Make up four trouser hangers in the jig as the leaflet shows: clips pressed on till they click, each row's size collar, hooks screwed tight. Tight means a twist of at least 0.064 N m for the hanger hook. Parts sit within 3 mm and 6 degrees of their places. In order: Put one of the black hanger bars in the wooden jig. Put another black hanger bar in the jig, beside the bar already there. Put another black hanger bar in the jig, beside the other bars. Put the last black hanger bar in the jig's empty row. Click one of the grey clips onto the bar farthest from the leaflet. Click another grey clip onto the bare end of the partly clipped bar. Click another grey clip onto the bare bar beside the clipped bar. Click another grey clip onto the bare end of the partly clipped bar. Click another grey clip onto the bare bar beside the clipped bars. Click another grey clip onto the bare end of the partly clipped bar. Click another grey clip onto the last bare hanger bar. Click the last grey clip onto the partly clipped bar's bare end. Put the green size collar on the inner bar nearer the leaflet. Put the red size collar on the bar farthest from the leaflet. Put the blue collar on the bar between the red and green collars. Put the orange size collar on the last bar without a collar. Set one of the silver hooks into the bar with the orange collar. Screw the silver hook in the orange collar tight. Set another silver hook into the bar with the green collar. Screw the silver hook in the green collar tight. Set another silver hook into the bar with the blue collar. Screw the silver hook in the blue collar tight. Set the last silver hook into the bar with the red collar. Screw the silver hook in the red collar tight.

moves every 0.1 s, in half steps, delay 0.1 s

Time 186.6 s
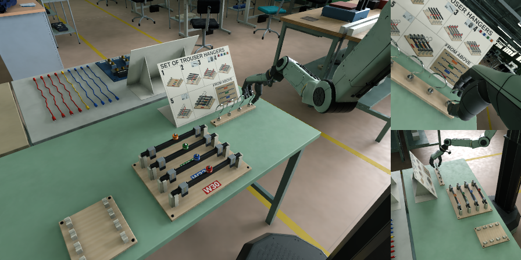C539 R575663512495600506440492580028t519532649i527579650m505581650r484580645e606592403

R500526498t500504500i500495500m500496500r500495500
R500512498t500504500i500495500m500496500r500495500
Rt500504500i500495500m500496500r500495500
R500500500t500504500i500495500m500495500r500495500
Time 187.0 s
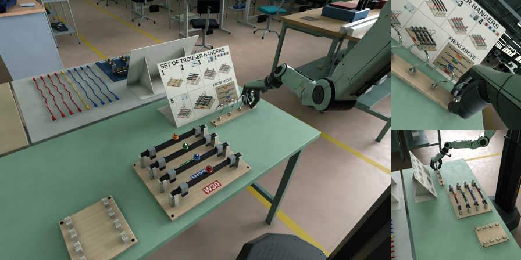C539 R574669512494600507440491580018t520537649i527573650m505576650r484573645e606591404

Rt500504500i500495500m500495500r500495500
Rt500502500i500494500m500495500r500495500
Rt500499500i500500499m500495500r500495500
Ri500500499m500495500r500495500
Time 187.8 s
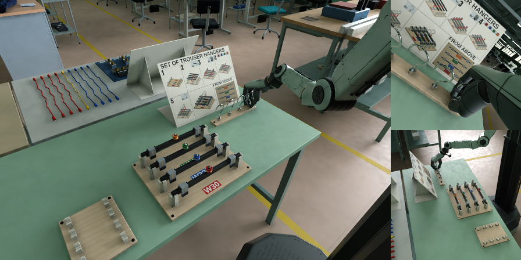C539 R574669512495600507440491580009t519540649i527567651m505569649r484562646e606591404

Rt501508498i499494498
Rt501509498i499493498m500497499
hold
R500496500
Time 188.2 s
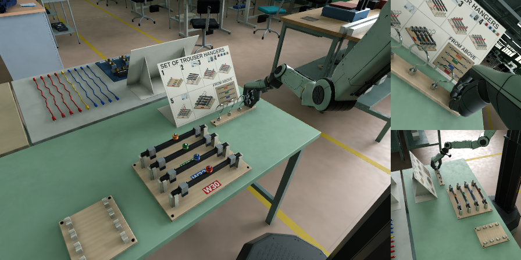C539 R574669512494600507440491580008t519541649i527567651m505569649r484562646e606591404

R500480500t502510497i499492497
R500456500
R496426496m501496498
R490404490t501510497
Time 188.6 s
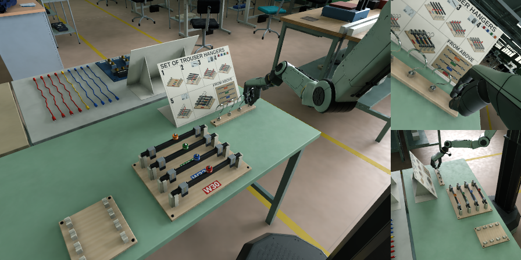C539 R574664512495600507440491580006t520542649i527565650m505569650r484562646e606592402

R479392479t501512496i500493497
R467392469
R453398458
R444408446m500495498
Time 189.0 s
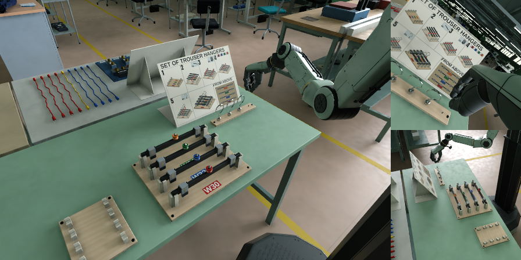C539 R569639506495600508440490580006t520543648i528565650m506570650r484562646e605594395

R436418438
R428428429
R423442425
R419452421
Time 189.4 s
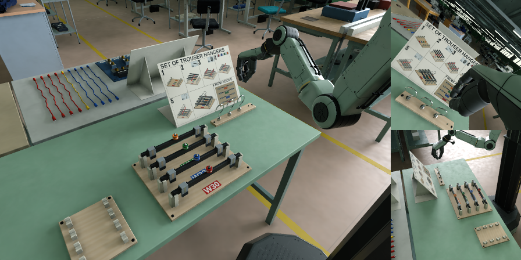C539 R557623494495600508440490580006t520543648i528565650m505570650r484562646e603596389

R415460419
R413468417
R413478415
R413486415
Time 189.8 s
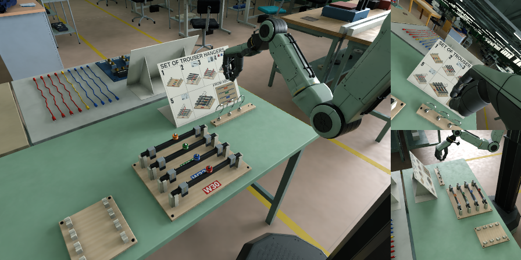C539 R536613474495600508440491580006t520543648i528565650m505570650r484562646e599597381

R411494415
R413504415
R413512415
R415520415
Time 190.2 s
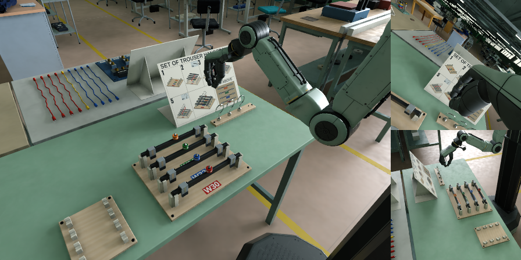C539 R519612457495600508440491580006t520543648i528565650m505570650r484562646e597598377

R417530417
R419540419
R423554425
R432570434
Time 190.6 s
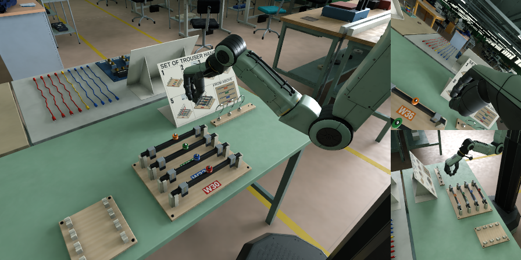C539 R500619438495600508440491580006t520543648i528565650m505570650r484562646e593598373

R450582448
R465586465
R483570483
R496546496
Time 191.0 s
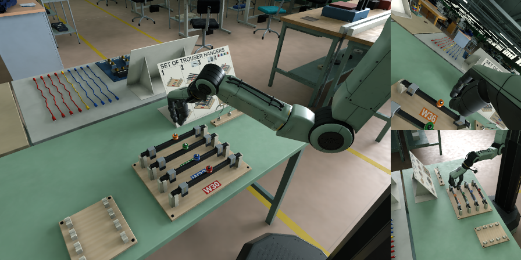C539 R488636427495600508440491580006t520543648i528565650m505570650r484562646e591598370

R502524500t500510497m501494497
hold
hold
Rt500509497i499494498m500495498
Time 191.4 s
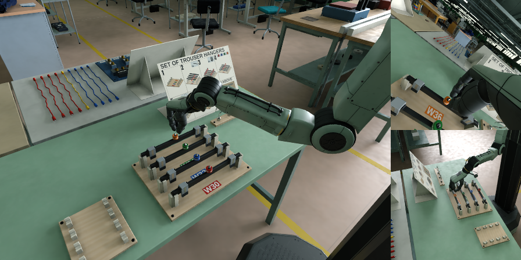C539 R487642426495600507440491580006t520542648i528565650m506569649r484562646e592598370

Rt500507498i499495499
hold
hold
R488508506500508500500
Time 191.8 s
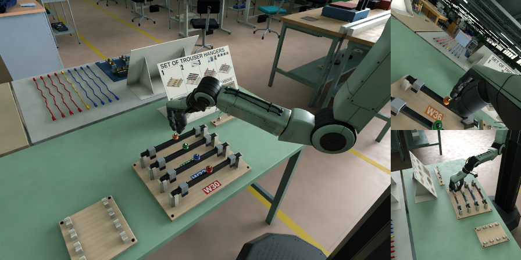C539 R487642426494600507440491580006t519542648i527565650m505569649r484562646e592598370

R476518511500516500500
R480520507
R492516502500504500500
R502512500
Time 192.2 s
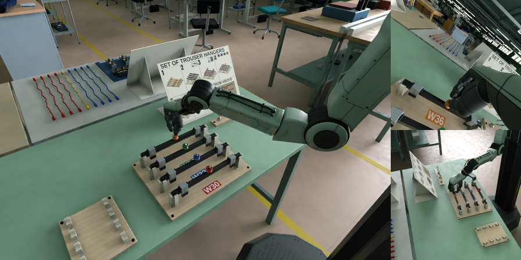C539 R484646427495600507446491584006t519542648i527565651m505569649r484562646e587597371

R502510500
hold
hold
hold
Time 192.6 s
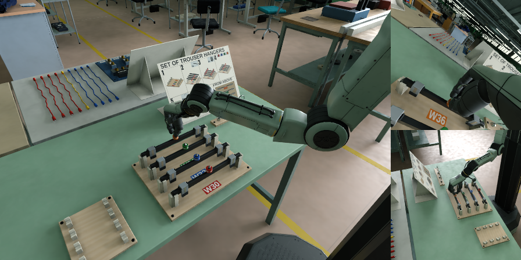C539 R484648427495600508447491584006t519542648i527565651m505569649r484562646e588597371

hold
hold
R502500500
R502500500
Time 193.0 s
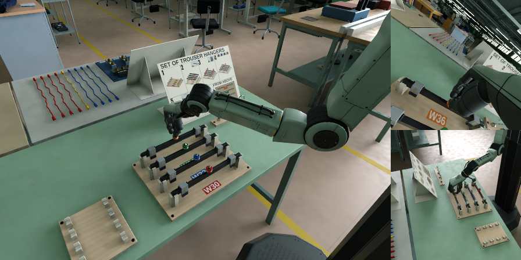C539 R484648427495600508447491584006t519542649i527565650m505569649r484562646e588597371

R502500500
hold
hold
R500500500500526500500
R500500500500552500500
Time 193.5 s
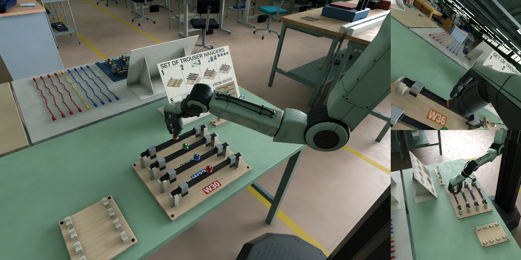C539 R484648428495600508449491585006t519542648i527565651m505569649r484562646e586596371

R498500500500562500500t500509498i500495498
R496500502500566498500t500511497i500494498
R498500502500548498500t501512496i500494497
R500498500500520498500t502513496
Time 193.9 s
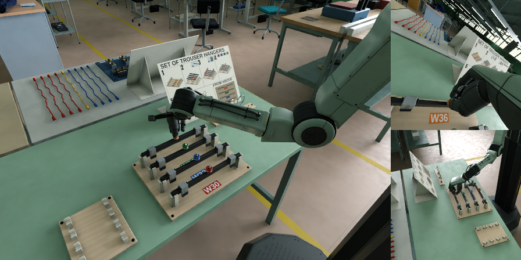C539 R484648428499600509493491599006t519541649i528564650m505569649r484562646e574593372

R500498500t502511497i499495498
Rt501508498i499497499
hold
hold
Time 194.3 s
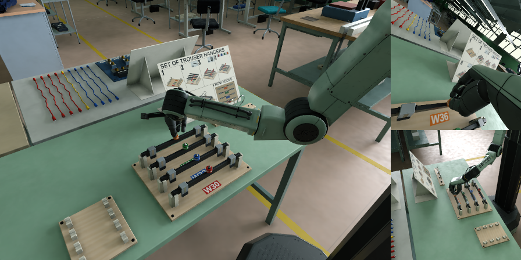C539 R484648428500600509497491600006t519542649i527565650m505569649r484562646e573592372

hold
R498500500
hold
hold
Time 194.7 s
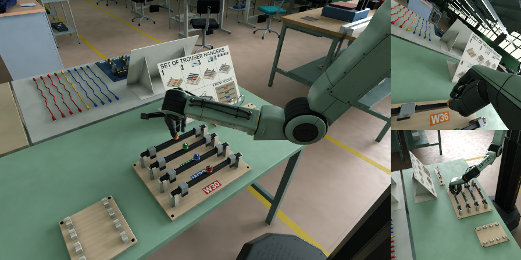C539 R484648428500600509497491600006t519542649i527565650m505569649r484562646e573592372

Rt501508498m500496499
R500498500t500503499i500498499m500498499
Rt500499500i500501500m501500500
R500498500m500501500r500501500
R500496500i500501500m500501500
R500490500t500499500i500501500m500501500r500502500
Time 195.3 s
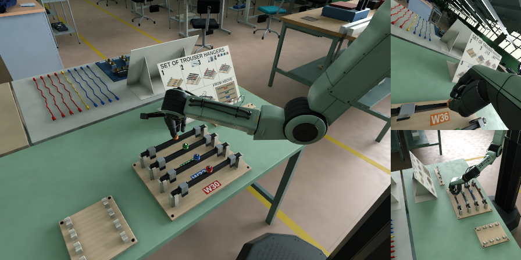C539 R483648428500600509497491600009t519540649i527566650m505570650r484562646e572592372

R500470500t500498500i500502500m500502500r500503500
R500450500t500494500i500507500m500506500r500507500
R500464498t500493500i500511500m500508500r500508499
R500488500t500496500m500506500r500508499
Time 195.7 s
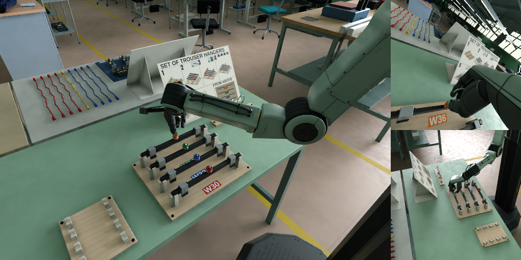C539 R483640428499600509497491600017t519536649i527571650m505574650r484567645e572592372

R500500500498500500500r500510500
hold
hold
hold
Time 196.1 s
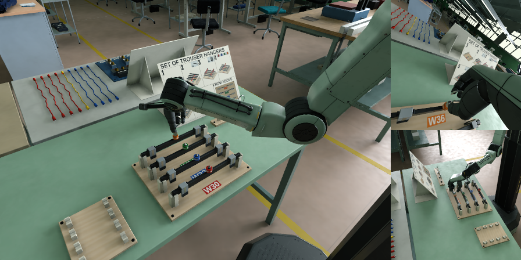C539 R483640428500600508497492600026t519533649i527578650m505578650r484577645e572592372

hold
hold
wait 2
R500464502494480498500t501505500i500496500m500497500r500497500
R500432502488462498500t501506500i500495500m500495500r500496500
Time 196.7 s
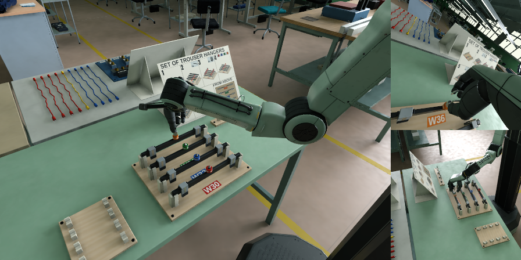C539 R483637428500600507491493599025t519534649i527578650m505578650r484578645e573592373

R500432504488464500500i500495500r500496500
R500450502492470500500t500503499i500498499m500499500r500497500
R498472500496460498500t500507498i500496499m500499500
R498494496498444498500t500501500i500499500
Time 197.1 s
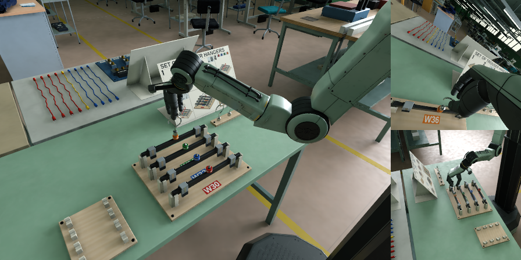C539 R483626428500600500467499594015t520540648i527573650m505574650r484574645e575593374

R502500496500436500500t500504499i500497499m500498499
R506500498500434502500t501507498i500496499m500497499
R504500498500434502500t500498500i500502500m500499500
R504500498500434502500t499495501i500503501
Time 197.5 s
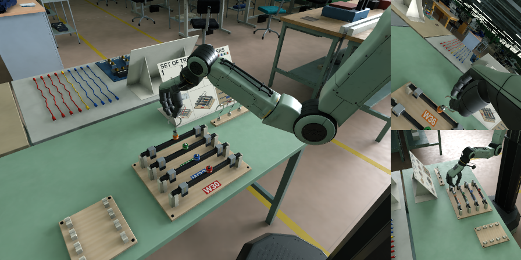C539 R484626427500600501422500563005t520546647i527569649m505572649r484574645e583595376

R504502498498434502500m500501501
R504502498498434500500
R504500500498434500500
R504500500498436500500
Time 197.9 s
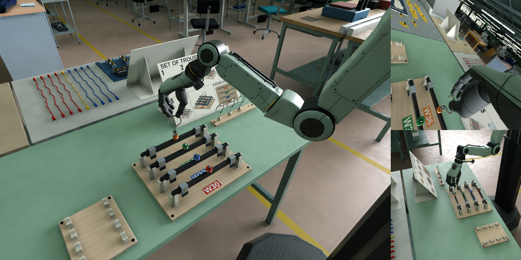C539 R484626426500600501403500523014t519540648i527572650m505573650r484574645e584595379

R504502502498436500500
R504502502498434500500
R504500502498434500500
R504500502498434500500
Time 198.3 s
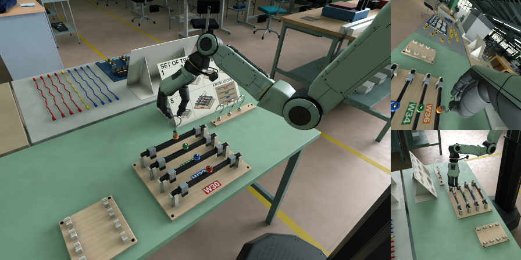C539 R485626427499600501406499466014t519540648i527572650m505573650r484574645e577591389

R504500502498434498500
R504500502500434498500
R502500502500434498500
R502500502498434498500
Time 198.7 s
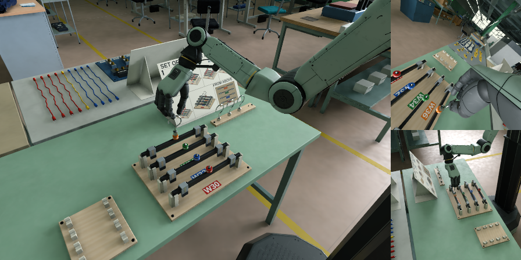C539 R486626427499600501430500429014t519539648i527572650m505573650r484574645e570585397

R502502504498434498500
R502502504500440498500
R502500502500464498500
R500500500500488500500
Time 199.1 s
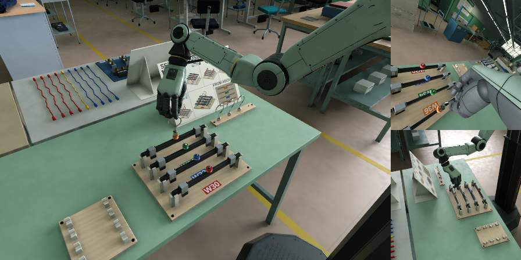C539 R486626428499600500469500405014t519539648i527572650m505573650r484574645e559576405

hold
hold
R500508498500502498500
R500518498500506498500
